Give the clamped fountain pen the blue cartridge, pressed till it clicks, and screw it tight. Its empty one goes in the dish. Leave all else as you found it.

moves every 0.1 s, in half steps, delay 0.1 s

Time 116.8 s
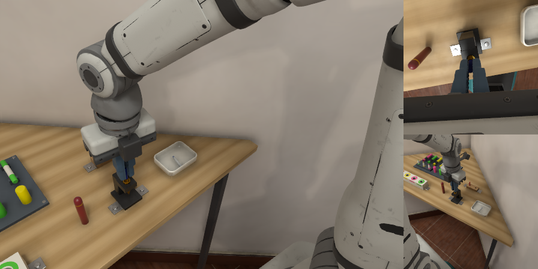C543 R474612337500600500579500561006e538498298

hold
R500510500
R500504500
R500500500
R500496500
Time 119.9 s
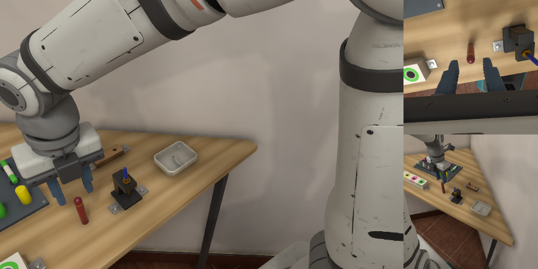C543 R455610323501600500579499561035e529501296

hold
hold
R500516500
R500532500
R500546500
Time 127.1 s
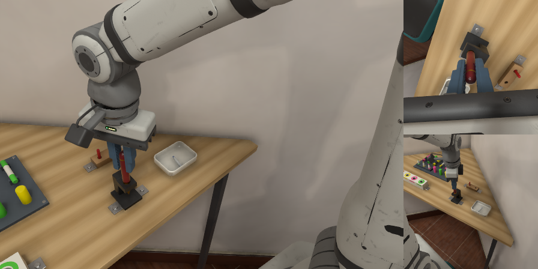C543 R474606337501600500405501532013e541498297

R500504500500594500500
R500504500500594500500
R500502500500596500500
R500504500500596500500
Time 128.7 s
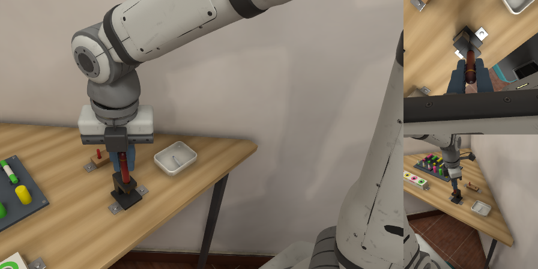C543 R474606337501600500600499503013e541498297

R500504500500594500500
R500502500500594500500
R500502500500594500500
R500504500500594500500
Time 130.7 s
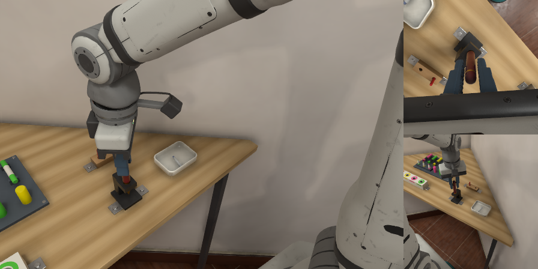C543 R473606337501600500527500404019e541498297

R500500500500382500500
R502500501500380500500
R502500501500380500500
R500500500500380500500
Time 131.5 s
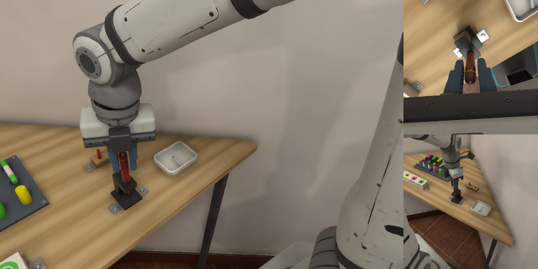C543 R474606337501600500593499536019e541498297

R500500500500380500500
R500498500500382500500
R500500500501382498500
R500500500501380498500
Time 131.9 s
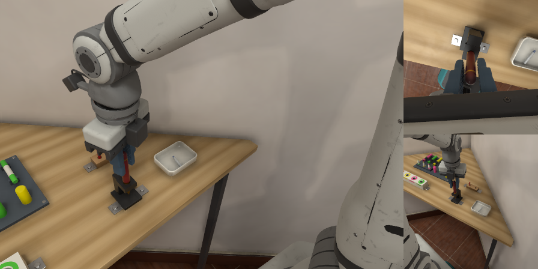C543 R473606337501600500531500595019e541498297

R500500500500380500500
R500500500500380500500
R500500500500382500500
R500500500500388500488
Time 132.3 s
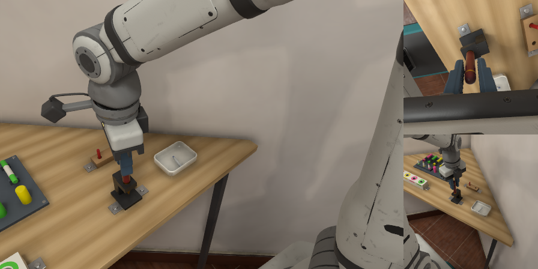C543 R474606337501600500445500584019e541498297

R500500500500426500500
R500498500500470500500
R500498500500492500500
R500500500500506500500
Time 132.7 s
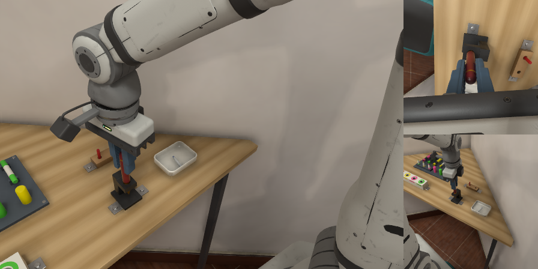C543 R474606337501600500414501552014e541498297

R500500500500550500500
R500500500500596500500
R500500500500616500500
R500500500500620500500
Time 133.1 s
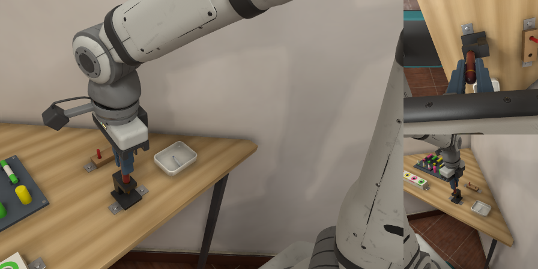C543 R474606337501600500447501585014e541498297

R500500500500620500500
R500500500500620500500
R500500500500620500500
R500500500500620500500
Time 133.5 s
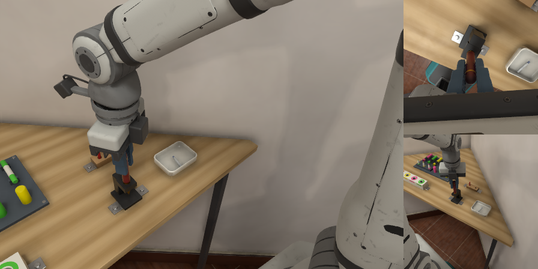C543 R474606337501600500533500594014e541498297

R500500500500620500500
R500500500500620500500
R500500500500622500500
R500500500500622500500
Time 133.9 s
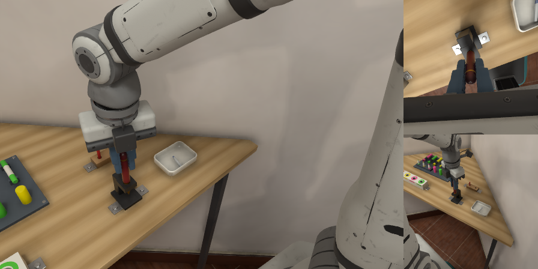C543 R474606337501600500594499533014e541498297

R500500500500620500500
R500500500500620500500
R500500500500620500500
R500500500500620500500
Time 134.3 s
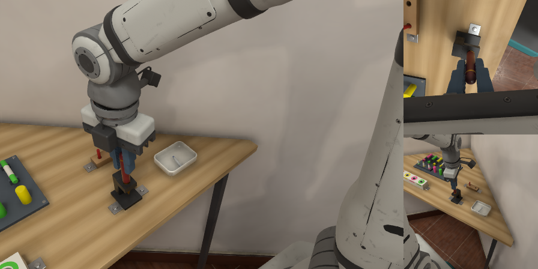C543 R474606337501600500585499447014e541498297

R500500500500620500500
R500500500500620500500
R500500500502620501500
R500500500502612501500
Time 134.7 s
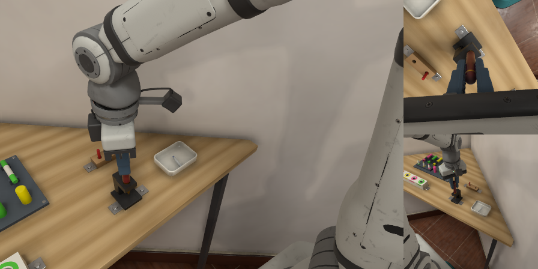C543 R473606337501600500500500400014e541498297

R500500500500570500500
R500500500500526500500
hold
hold
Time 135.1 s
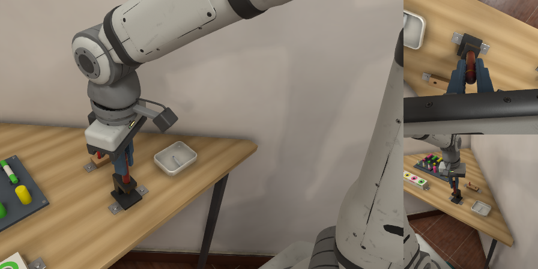C543 R473606337501600500469500405014e541498297

R500500500500500500510
R500500500500500500506
R500500500500498500500
R500500500500490500500
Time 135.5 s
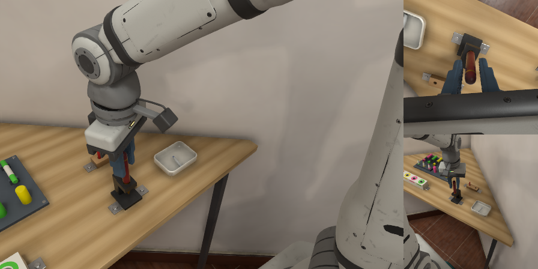C543 R473607337501600500469500405022e541498297

R500500500500450500500
R500500500500406500500
R502498501500384500500
R502498501500380500500
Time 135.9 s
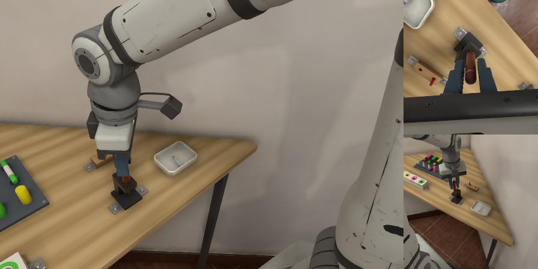C543 R474606337501600500527500404020e541498297

R500500500500382500500
R500500500500382500500
R500500500500380500500
R500500500500380500500
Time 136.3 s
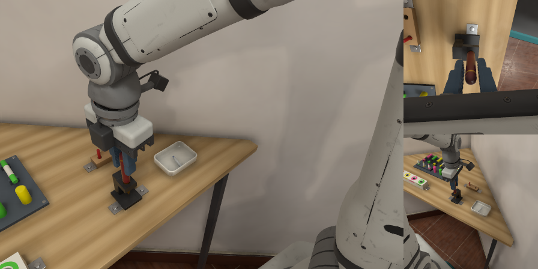C543 R474606337501600500592499460020e541498297

R500500500500382500500
R500500500501382498500
R500500500501380498500
R500500500500380500500
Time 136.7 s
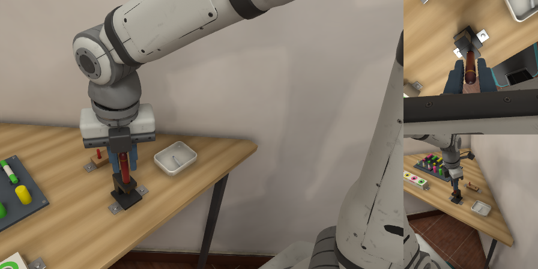C543 R474607337501600500589499546020e541498297

R500498500500380500500
R500498500500382500500
R500500500500382500500
R500500500500380500500
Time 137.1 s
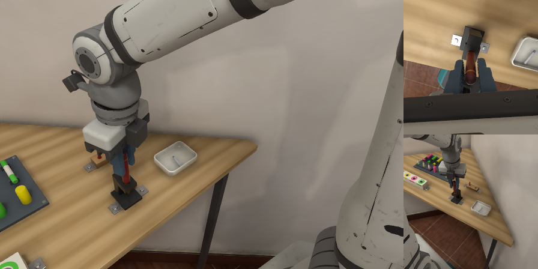C543 R473606337501600500531500595020e541498297

R500500500500380500500
R500500500501380498500
R500500500501382498500
R500500500500388500488
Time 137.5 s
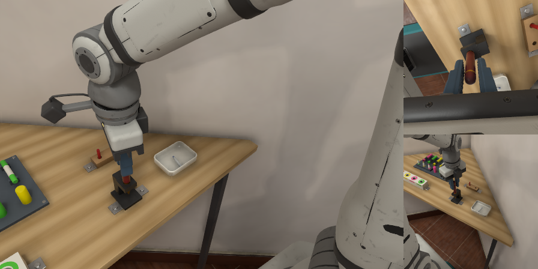C543 R474607337501600500437501577020e541498297

R500500500500426500500
R500500500500470500500
R500498500500492500500
R500498500499506502500
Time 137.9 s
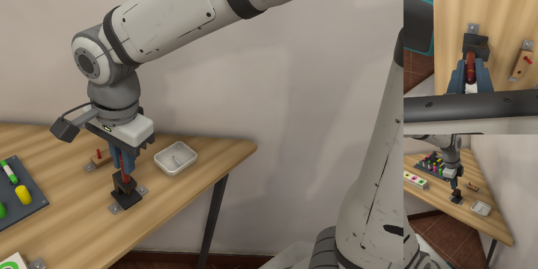C543 R474607337501600500414501551013e541498297

R500498500500550500500
R500500500500596500500
R500500500500616500500
R500500500500620500500
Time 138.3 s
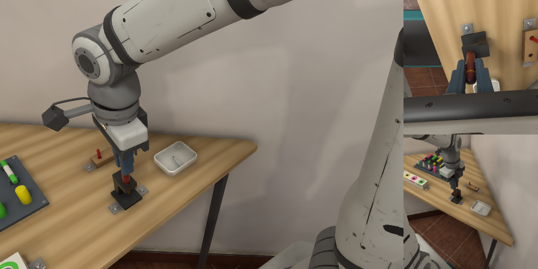C543 R474607337501600500447501585013e541498297

R500500500500620500500
R500500500500620500500
R500500500500620500500
R500500500500620500500
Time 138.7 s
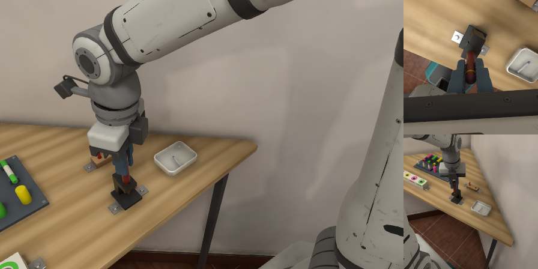C543 R474607337501600500533500594013e541498297

R500500500502620501500
R500500500502620501500
R499500502500620500500
R499500502500622500500
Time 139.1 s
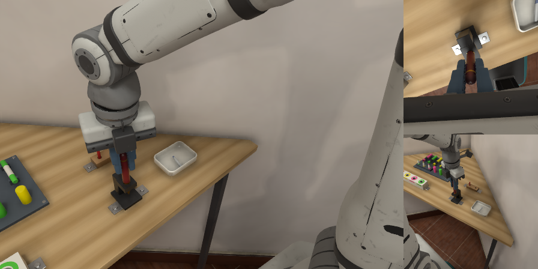C543 R474607337501600500594499533013e541498297

R500500500502622501500
R500500500502620501500
R500500500500620500500
R500500500500620500500
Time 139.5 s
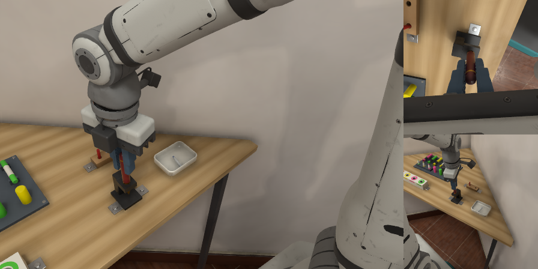C543 R474607337501600500585499447013e541498297

R500500500500620500500
R500500500500620500500
R500500500500620500500
R500500500500612500500
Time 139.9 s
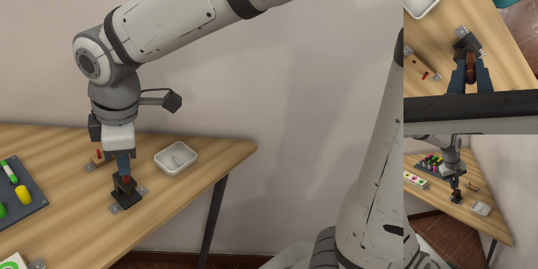C543 R473607337501600500500500400013e541498297

R500500500500570500500
R500500500500526500500
hold
hold
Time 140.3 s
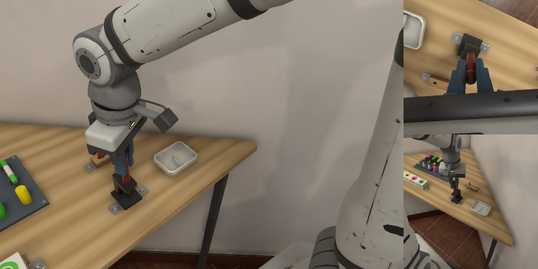C543 R473607337501600500469500405013e541498297

R500500500500500500510
R500500500500498500506
hold
R500500500500490500500
R500500500500450500500
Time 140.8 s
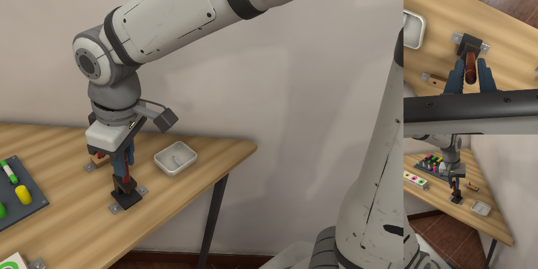C543 R473607337501600500471500404019e541498297

R500498500500406500500
R502498501500386500500
R502500501500382500500
R500500500500380500500
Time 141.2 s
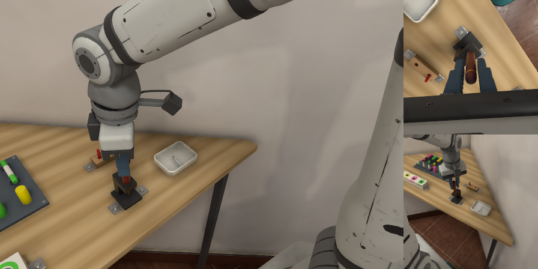C543 R474607337501600500527499404019e541498297

R500500500500380500500
R500500500500380500500
R500500500500382500500
R500500500500382500500
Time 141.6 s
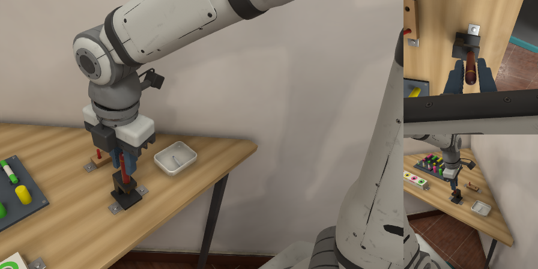C543 R474607337501600500596499471019e541498297

R500500500500380500500
R500500500500380500500
R500500500500382500500
R500498500500382500500
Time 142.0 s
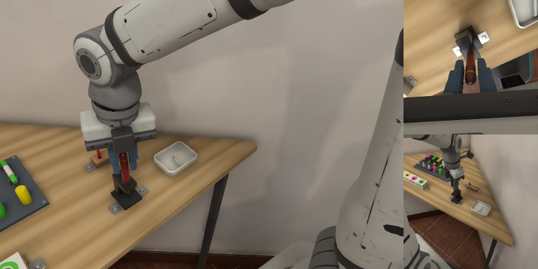C543 R474607337501600500589500546019e541498297

R500498500500380500500
R500500500500380500500
R500500500501380498500
R500500500502382501500
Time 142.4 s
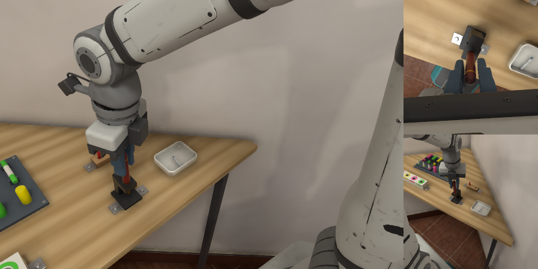C543 R474607337501600499520501598019e541498297

R500500500500382500500
R502500501500380500500
R500500500500388500488
R501498498500428500500
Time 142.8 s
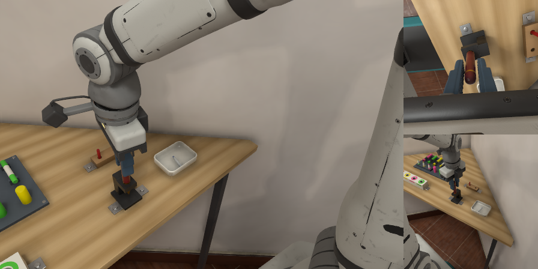C543 R474607337501600500436501577019e541498297

R500498500500468500500
R500500500
R500500500500508500500
R500500500500550500500
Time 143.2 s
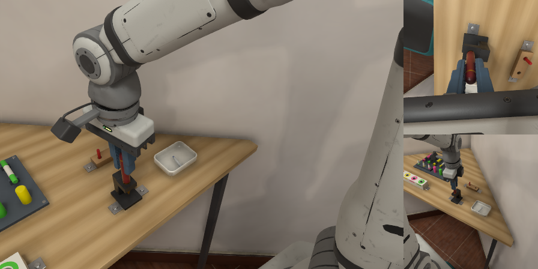C543 R474607337501600500414501551014e541498297

R500500500500594500500
R500500500500616500500
R500500500500620500500
R500500500500620500500
